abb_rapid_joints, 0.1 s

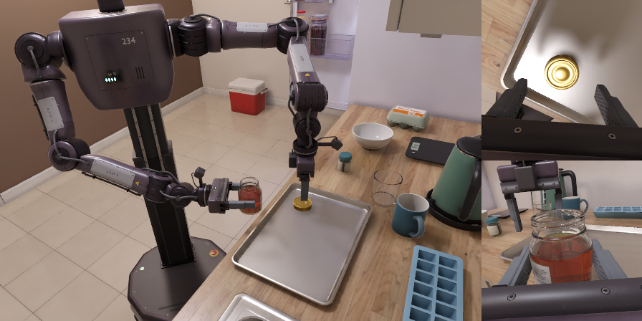R joints 25 0 -76 65 3 17 -155, 414 306 84, 31 95 -1, 95 -31 0, 69. L joints 78 80 -98 94 -70 -3 -5, 410 467 77, 0 0 -100, 95 -32 0, 86. Torso joints 886. Camera 1154 148 684, -83 15 -53, 22 97 -7
T_ROB_R: MoveAbsJ [25.3,-0.4,-76.3,65.0,2.6,16.9,-154.9], vmax, fine, tool0;
T_ROB_R: g_MoveTo 68.7;
T_ROB_L: MoveAbsJ [77.9,80.0,-97.6,93.8,-70.5,-3.4,-5.4], vmax, fine, tool0;
T_ROB_L: g_MoveTo 85.9;
Set_torso [886.1];

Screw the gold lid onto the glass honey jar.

T_ROB_R: MoveAbsJ [25.2,-0.4,-76.3,65.1,2.7,17.0,-154.9], vmax, fine, tool0;
T_ROB_R: g_MoveTo 58.7;
T_ROB_L: MoveAbsJ [77.5,79.6,-97.7,93.3,-69.7,-3.8,-5.1], vmax, fine, tool0;
